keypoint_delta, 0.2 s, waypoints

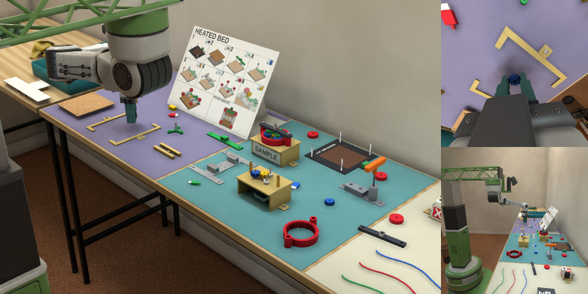R -325 892 1898, 0 100 0, -2 0 -100, 26. Base. Camera 934, -1 47 88, 100 3 0

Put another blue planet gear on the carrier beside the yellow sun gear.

R534475465498501474502501525 B500500500
